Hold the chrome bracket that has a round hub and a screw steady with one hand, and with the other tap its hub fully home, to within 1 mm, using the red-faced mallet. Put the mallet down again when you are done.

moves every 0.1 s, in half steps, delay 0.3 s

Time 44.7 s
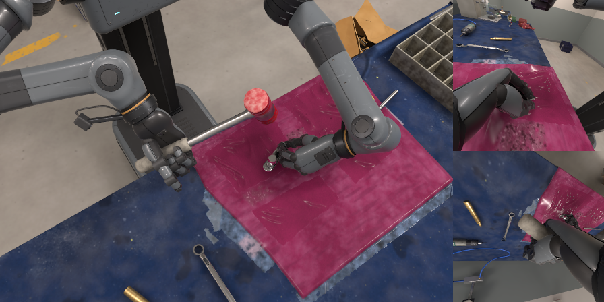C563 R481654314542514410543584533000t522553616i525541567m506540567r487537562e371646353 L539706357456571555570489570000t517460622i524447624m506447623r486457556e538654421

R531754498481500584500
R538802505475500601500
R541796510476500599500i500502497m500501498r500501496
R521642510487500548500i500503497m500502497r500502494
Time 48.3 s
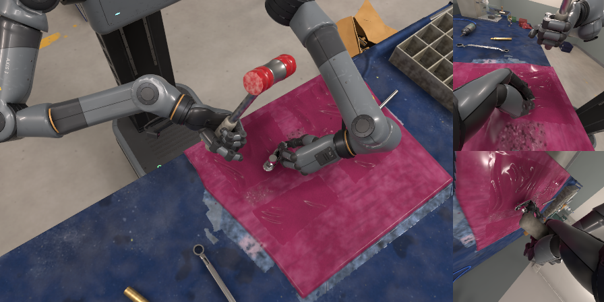C563 R510681337552509415578535551000t523558611i525542566m506540566r487536561e381684361 L539706357456571555570489570000t517460622i524447624m506447623r486457556e538655422

hold
hold
hold
R448432460483512515500
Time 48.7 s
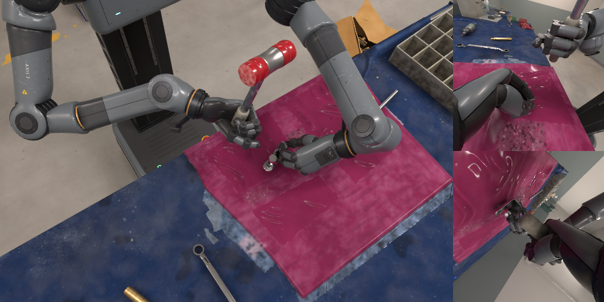C563 R518683344552505415583518552000t523558611i525541566m506540566r487535560e389699372 L539706357456571555570489570000t517460622i524447624m506447623r486457556e538655422

R397366420464528528500
R377340408460532531500e441372424
R375340406459534533500e441370444
R379342409459534533500
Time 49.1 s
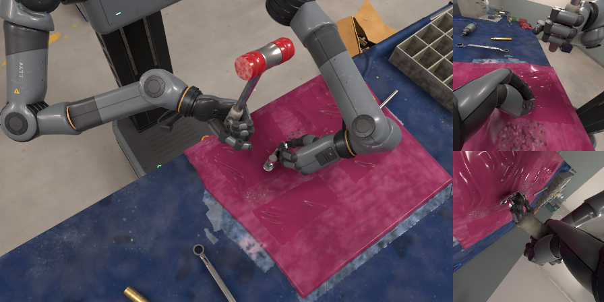C563 R510672338547499412585529545000t523558611i525541566m506539566r487535560e387694368 L539706357456571555570489570000t517460622i524447624m506447624r486457556e538655422

R388354414464534530500
R429406446478522518500
R477486480492510513500
R519622497488504543500
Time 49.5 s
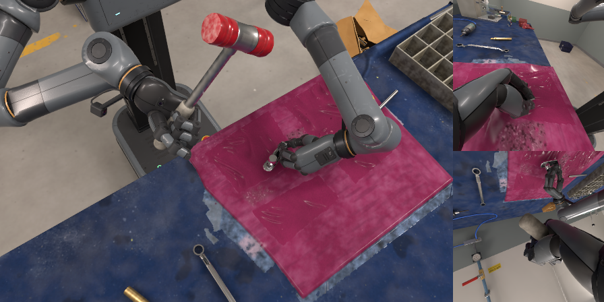C563 R483638317527478406580559510000t523558611i525541566m506539566r487535560e372666356 L539706357456571555570489570000t517460622i524447624m506447623r486457556e539655422

R542744504477502581500
R552808507471502600500
R553804512473502601500
R519600508494500533500t501506498i500502497m500502499r500504499
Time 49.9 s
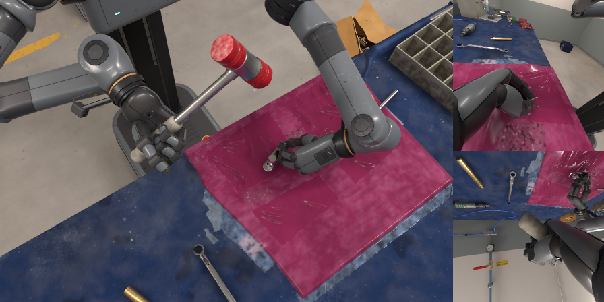C563 R480649313528473408561579496000t523558611i525541566m506539565r487535560e368659356 L539706357456571555570489570000t517460622i524446624m506447623r486457556e539655422

R472334495521498443500t502509494i500502496m500503498r500505500
R444198486533500398500t503512492m500505499r500506502
R443170491532498390500i500501495e432414504 L494502501
R460276497524498425500t503513491i500501493m500503496r500504498
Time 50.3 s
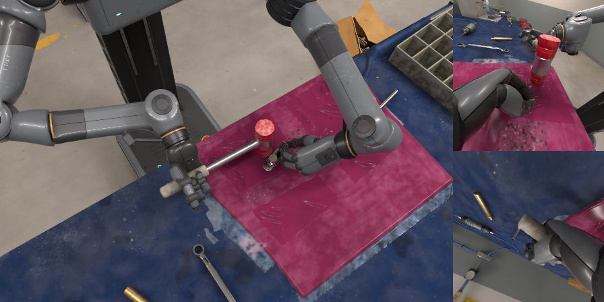C563 R487686315539476411523596484000t523557612i525541566m506539566r487535561e381673355 L540707357456571555571489570000t517460622i524447624m506447624r486457556e539655422

R488414500510498469500m500502494r500502495 L503506496
R516576499494500523500 L503506496
R536718501479502571500
R548796505472502597500t500502501i500499498m500499499r500502496
